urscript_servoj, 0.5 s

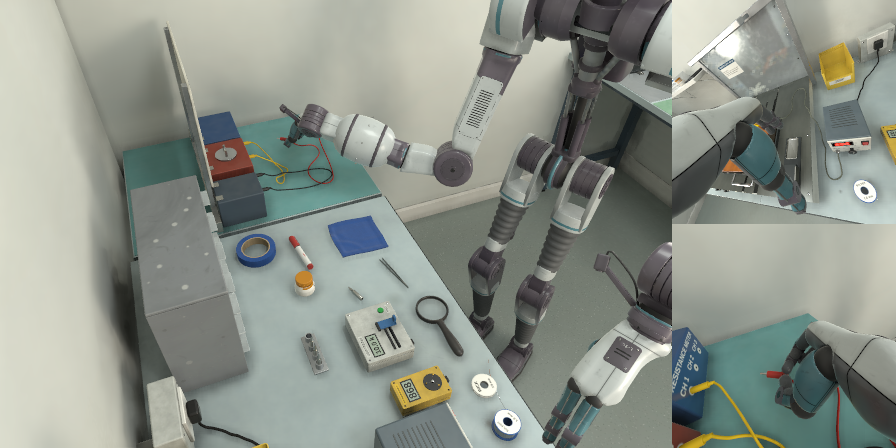R joints 24 -1 60 97 -54 -76 104, 338 -791 53, 28 -50 -82, -90 -43 -4, 0, tips 25 44 133, 27 69 136, 9 56 78. L joints 45 38 -14 96 37 -87 14, 755 393 320, 0 0 -100, -100 0 0, 119, tips 21 13 152, 30 -130 154, 6 -130 154. Torso joints 569. Base. Camera 1286 408 1088, -51 -52 -69, -70 71 -2
servoj([0.4242, -0.0224, 1.0441, 1.6999, -0.9357, -1.3187, 1.8196]) # right
rq_move(255) # right
set_thumb([0.025, 0.044, 0.133]) # right
set_index([0.027, 0.069, 0.136]) # right
set_middle([0.009, 0.056, 0.078]) # right
servoj([0.7813, 0.6700, -0.2393, 1.6722, 0.6544, -1.5239, 0.2507]) # left
rq_move(0) # left
set_thumb([0.021, 0.013, 0.152]) # left
set_index([0.030, -0.130, 0.154]) # left
set_middle([0.006, -0.130, 0.154]) # left
set_torso([0.569])
set_base([0.000, 0.000, 0.0000])

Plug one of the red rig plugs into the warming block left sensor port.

servoj([0.2425, 0.0560, 0.8464, 1.7247, -0.5238, -1.1758, 1.5823]) # right
rq_move(254) # right
set_thumb([0.026, 0.054, 0.128]) # right
set_index([0.029, 0.059, 0.130]) # right
servoj([0.7813, 0.6701, -0.2391, 1.6750, 0.6538, -1.5245, 0.2521]) # left
set_base([0.000, 0.000, -0.0005])
